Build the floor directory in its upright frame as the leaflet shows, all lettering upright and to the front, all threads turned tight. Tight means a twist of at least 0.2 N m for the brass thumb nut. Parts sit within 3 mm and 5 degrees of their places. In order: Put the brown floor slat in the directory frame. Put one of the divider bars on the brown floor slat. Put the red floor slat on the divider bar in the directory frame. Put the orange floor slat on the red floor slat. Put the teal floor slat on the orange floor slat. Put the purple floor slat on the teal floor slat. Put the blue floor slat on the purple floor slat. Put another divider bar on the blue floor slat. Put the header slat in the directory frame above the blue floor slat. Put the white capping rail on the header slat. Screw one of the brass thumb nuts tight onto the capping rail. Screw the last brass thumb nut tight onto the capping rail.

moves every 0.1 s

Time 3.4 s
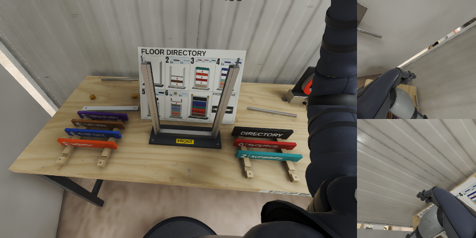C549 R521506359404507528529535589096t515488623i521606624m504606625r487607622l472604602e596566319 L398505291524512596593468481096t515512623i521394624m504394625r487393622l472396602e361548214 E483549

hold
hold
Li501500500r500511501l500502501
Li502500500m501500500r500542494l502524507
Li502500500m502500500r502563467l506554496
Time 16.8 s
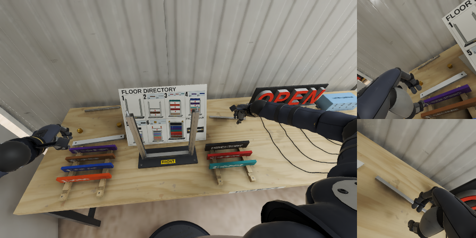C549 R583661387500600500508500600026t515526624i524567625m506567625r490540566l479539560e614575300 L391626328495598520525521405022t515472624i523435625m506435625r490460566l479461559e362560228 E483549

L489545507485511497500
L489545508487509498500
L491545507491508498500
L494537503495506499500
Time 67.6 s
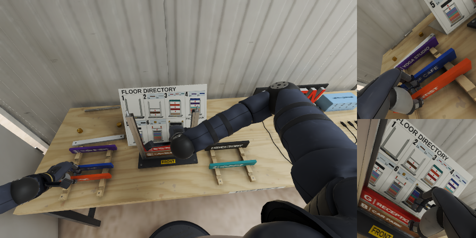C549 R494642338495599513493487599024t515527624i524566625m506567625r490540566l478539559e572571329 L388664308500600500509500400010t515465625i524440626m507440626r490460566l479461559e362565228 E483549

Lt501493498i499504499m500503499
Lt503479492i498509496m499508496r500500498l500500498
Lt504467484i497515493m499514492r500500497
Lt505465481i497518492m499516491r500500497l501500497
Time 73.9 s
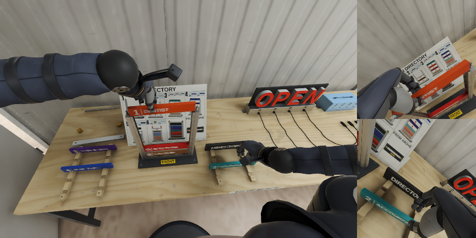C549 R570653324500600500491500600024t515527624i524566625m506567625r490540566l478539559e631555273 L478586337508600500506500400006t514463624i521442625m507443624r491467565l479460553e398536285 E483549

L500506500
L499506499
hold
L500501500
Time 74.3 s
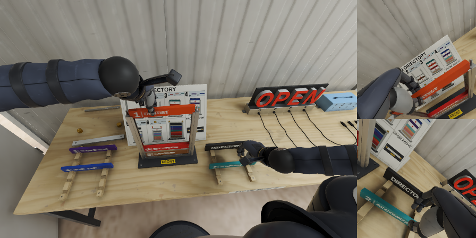C549 R570653324500600500491500600024t515527624i524566625m506567625r490540566l478539559e631555273 L478589336508600500506500400006t514463624i521442625m507443624r491467565l479460553e398537286 E483549

hold
hold
L499505500500500501500
L498512500
L499519500e501507502
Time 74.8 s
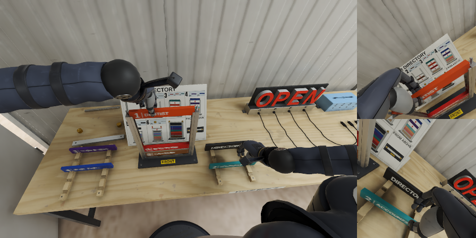C549 R570653324500600500491500600024t515527624i524566625m506567625r490540566l478539559e631555273 L478591337507600500506500400006t514463624i521442625m507443624r491467565l479460553e398539286 E483549

L499524500
L499527500
L499528500
L499528500
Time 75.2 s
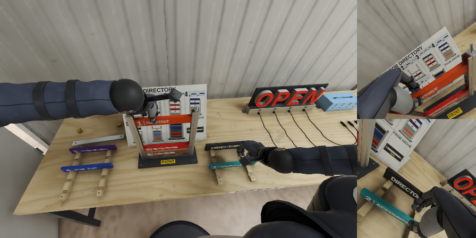C549 R570653324500600500491500600024t515527624i524566625m506567625r490540566l478539559e631555273 L478601337507600500506500400006t514463624i521442625m507443624r491467565l479460553e398544287 E483549

L499528500
L499527500e502513502
L499527500
L499527500
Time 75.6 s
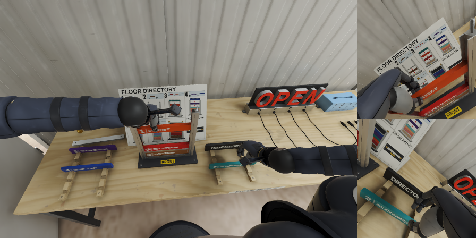C549 R570653324500600500491500600024t515527624i524566625m506567625r490540566l478539559e631555273 L478614337507600500506500400006t514463624i521442625m507443624r491467565l479460553e399551288 E483549

L499528500501500500500
L499527500
L499527500e503514501
L499528500500500500500
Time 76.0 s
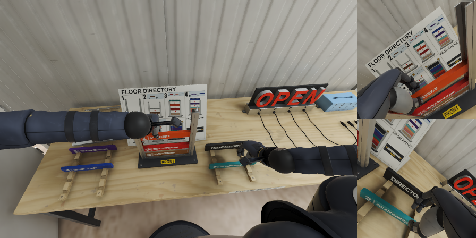C549 R570653324500600500491500600024t515527624i524566625m506567625r490540566l478539559e631555273 L478626337507600501506500400006t514463624i521442625m507443624r491467565l479460553e400558289 E483549

L499527500
L499524500
L499520500
L499515500
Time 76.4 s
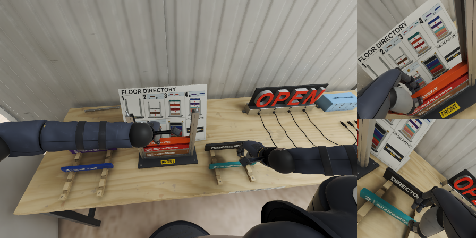C549 R570653324500600500491500600024t515527624i524566625m506567625r490540566l478539559e631555273 L478635337507600500505500400006t514463625i521442625m507443624r491467565l479460553e401565288 E483549

L500510500
hold
L500501500
hold
hold
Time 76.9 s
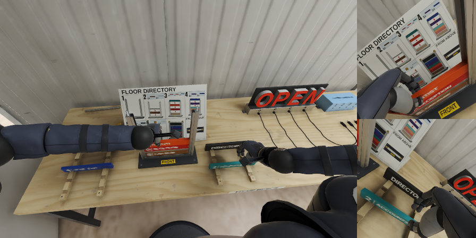C549 R570653324500600500491500600024t515527624i524566625m506567625r490540566l478539559e631555274 L478639337507600501506500400006t514463624i521442625m507443624r491467565l479460553e402566289 E483549

R500509500 Lt504472488i499514495m499514493
R500518500 Lt501490497i500505498m500505498
R500523500 Lt500501500i500499500m499499500
R500522500 Lt500502500i499498500m499498500
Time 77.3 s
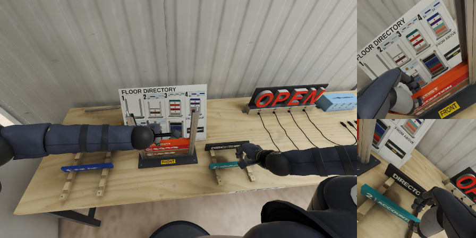C549 R570658324500600500491500600024t515527624i524566625m506567625r490540566l478539559e629557278 L478639337507600501506500400007t514465625i522442626m508442624r491467565l479460553e402566289 E483549

R500517500 Lt500503500i499497500m499497500
R500511500 L500499499t500503500i499496500m500496500
R500506500 L500494500t500508499i501493500m500492500r500497500l500500502
L500489500t501506500i502495500m500495501r500496501e498490501
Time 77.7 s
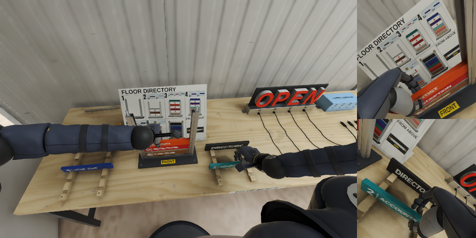C549 R570665324500600500491500600024t515527624i524566625m506567625r490540566l478539559e627560282 L478638337507600501506500400018t514470625i521436626m507437624r491466565l479460554e401566288 E483549

L500486500t501503500i502497500l499500504
L500485500i502500500r500497502l500500503
L500490500i501500500r500498500
Lr499498500l501501502
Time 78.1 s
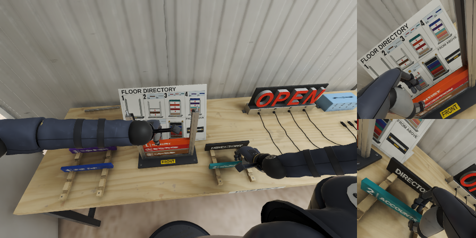C549 R570664324500600500491500600024t515527624i524566625m506567625r490540566l478539559e627560282 L478633337507600501506500400024t515473625i523434626m507434625r491461567l479460557e401562289 E483549

Ll500501502
L500500500
Rt500505500i500495500m500496500
Rm500495500
Rt500505500i500494500m500495500
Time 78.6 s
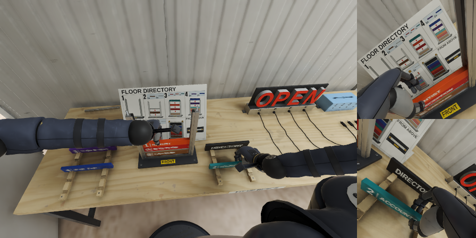C549 R570664324500600500491500600017t515531625i524562626m506563625r490540566l478539559e627560282 L478633337507600501506500400024t515473625i523434626m507434625r490461567l478461559e401562289 E483549

Rt500505500i500494500m500495500
Rt500505500i500494500m500495500
Rt500505500i500494500m500495500
Rt500500499i500499500m500497500
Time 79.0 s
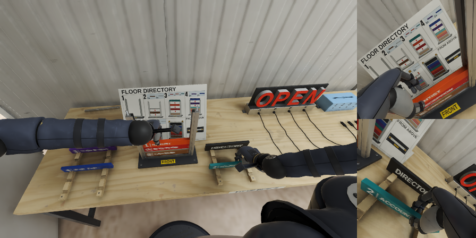C549 R570664324500600500491500600009t515534625i524558626m506558626r490540566l478539559e627560282 L478633337507600501506500400024t515473625i523434626m507434625r490461567l478461559e401562289 E483549

Rt501514495i498492497m500495497r500500498l501500499
Rt503528488i497486494m499489494r500500497l501500497
Rt505537482i496481491m499485491r500500497
Rr500500497l500500498
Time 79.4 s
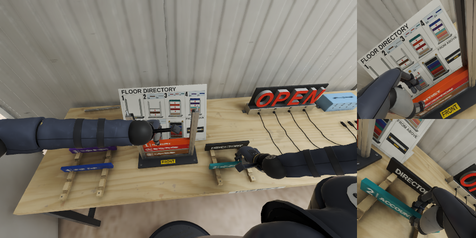C549 R570664324500600500491500600006t515535624i526556626m506557625r490540564l479539557e627560282 L478633337507600501506500400024t515473625i523434626m507434625r490461567l478461559e401562289 E483549

Rr500500497l500500498
Rr500500497l501501498
Rr500500497l501501498
hold
Rr500501497l500500498
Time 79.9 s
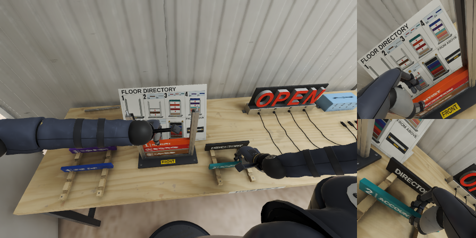C549 R570665324500600500492500600006t516535624i528556625m507556624r490540560l479540554e627560282 L478633337507600501506500400024t515473625i523434626m507434625r490461567l478461559e401562289 E483549

hold
R500499499
Rt504536482i492481491r500501499l500501499
R500499499
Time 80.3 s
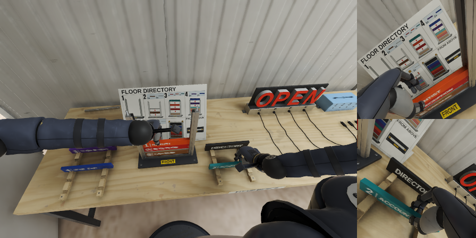C549 R570664324500600500491500600006t515536624i524557626m507557625r490541557l479541552e627560282 L478633337507600501506500400024t515473625i523434626m507434625r490461567l478461559e401562289 E483549

hold
Rr499501499l500501499
hold
Ri504485494r500497504
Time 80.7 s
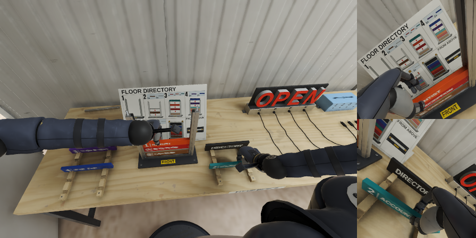C549 R570664324500600500491500600006t515536624i517557625m506557624r490542556l478542551e628559282 L478633337507600501506500400024t515473625i523434626m507434625r490461567l478461559e401562289 E483549

Rr500497504
Rr500497504
Rt503534482i498484493r500497503
Ri497483493r500497503
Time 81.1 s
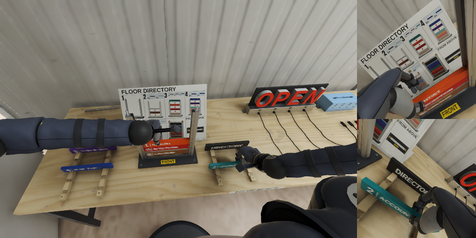C549 R570664324500600500491500600006t516537624i522557626m507557625r490536562l478542551e627559282 L478633337507600501506500400024t515473625i523434626m507434625r490461567l478461559e401562289 E483549

Rr500497503
hold
hold
hold
hold
